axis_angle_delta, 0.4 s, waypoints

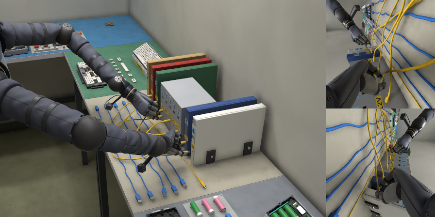R 678 -225 66, 79 0 -62, 0 100 0, 0, tips 15 35 124, 16 57 126, 6 44 67, -10 42 60, -21 40 54. L 679 49 64, 79 0 -62, 0 100 0, 0, tips 16 -36 125, 16 -57 126, 7 -44 66, -10 -42 60, -21 -40 54. Base. Camera 167 -1375 983, 31 81 -50, 94 -35 1

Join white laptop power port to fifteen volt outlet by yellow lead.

right position: 0.8 -0.1 -0.2; rotation: 0.01 0.20 0.98 3.6; thumb: 0.0 1.0 -0.3; index: 0.2 -1.1 -0.4; middle: 0.0 0.0 -0.1; ring: 0.0 0.1 -0.2; little: 0.0 0.1 -0.1
left position: 0.8 0.0 0.2; rotation: 0.05 0.91 -0.40 1.1; gripper: 0.0; thumb: 0.1 -0.9 -0.3; index: 0.1 0.9 -0.2; middle: 0.0 0.0 -0.1; ring: 0.0 -0.1 -0.2; little: 0.0 -0.1 -0.1
